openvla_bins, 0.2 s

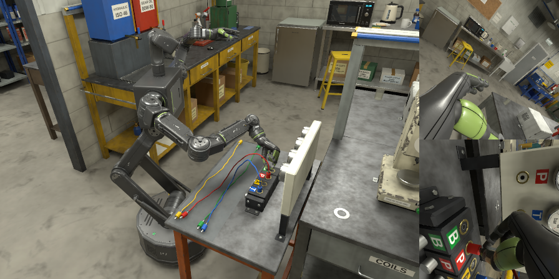R 265 127 1332, -14 97 -17, 97 10 -22, 0, tips 16 40 124, 17 53 124, 6 45 63, -10 43 56, -22 42 51. L 143 -594 1705, 93 32 -18, -33 51 -79, 96, tips 15 12 123, 21 -106 124, 4 -106 125, -13 -107 122, -28 -104 102. Base. Camera 947, -3 -84 -54

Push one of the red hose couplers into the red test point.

129 109 147 145 134 124 8 129 121 129 127 135 129 128 128 129 128 128 128 128 128 129 128 128 128 128 128 128 255 128 128 128 128 128 128 128 128 128 128 128 128 128 128 128 128 128 128
